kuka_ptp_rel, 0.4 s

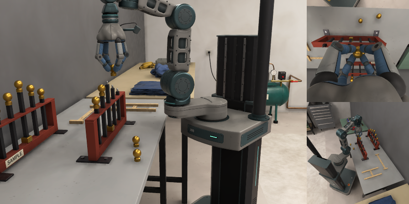R joints 25 -1 -11 91 2 100 -19, 451 -175 312, 1 0 -100, 99 -10 1, 22, tips 0 -20 156, 20 0 157, 0 20 156, -20 0 157. Torso joints 533. Base. Camera 1070 697 452, -66 -70 -26, -72 69 -3

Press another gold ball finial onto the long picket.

PTP_REL {A1 5.44, A2 1.16, A3 2.19, A4 -1.08, A5 0.21, A6 -1.02, A7 -6.12}
GRIP(6.9)
SET_index({index_x -0.4, index_y 1.0, index_z -1.4})
